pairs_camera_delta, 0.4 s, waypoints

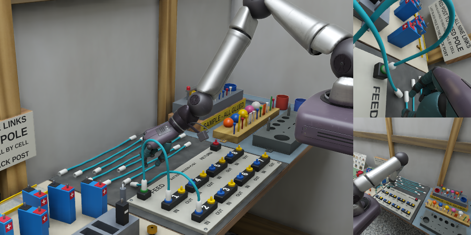R -75 139 1428, -24 80 55, -89 5 -45, 12, tips 15 27 125, 15 66 125, 6 43 74, -10 40 66, -21 39 60. Base. Camera 714, 3 -94 -35

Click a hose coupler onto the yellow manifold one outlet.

position x=-52 y=+34 z=+2 rotation rx=+9.3 ry=-12.4 rz=-3.9 grip=+1 thumb thumb_x=+0 thumb_y=+0 thumb_z=+0 index index_x=+0 index_y=+0 index_z=+0 middle middle_x=+0 middle_y=+0 middle_z=-1 ring ring_x=+0 ring_y=+0 ring_z=+0 little little_x=+0 little_y=+0 little_z=+0 | base forward=+0 left=+0 turn_left=+0.0
